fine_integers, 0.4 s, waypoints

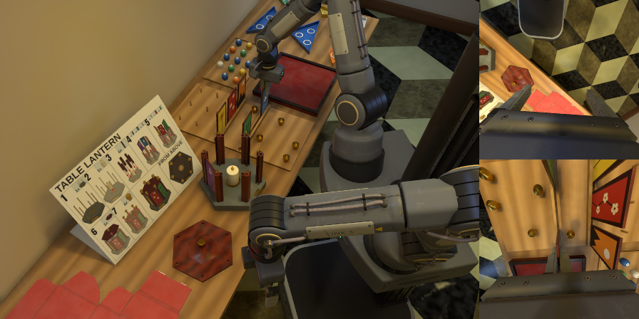R 246 -518 921, 0 0 -100, 80 -60 0, 3. L 435 221 1124, 0 0 -100, 0 100 0, 110. Base. Camera 556 573 1987, -12 -60 -79, -98 20 0
24606,-51775,92128,-28119,-13954,34,311,43492,22119,112380,1,-31394,-8,11000,0,0,0

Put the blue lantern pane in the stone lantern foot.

25012,-51321,108003,-27787,-14699,22,9,43500,22164,112371,0,-31405,4,11000,1,6,5
